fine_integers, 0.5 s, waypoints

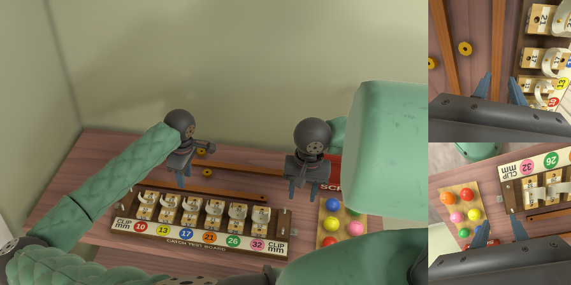R 601 -47 137, -1 0 -100, 26 97 0, 44. L 758 266 60, -1 -1 -100, -91 41 1, 38. Base. Camera -149 223 1022, 74 -4 -67, -6 -100 -1
60093,-4688,13682,-4053,-31099,50,4366,75797,26623,5984,16974,-26309,0,3779,0,0,0

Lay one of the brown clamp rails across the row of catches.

60078,-4748,13675,-4067,-31101,22,4366,77218,29069,5169,19141,-24862,-42,3779,1,7,5
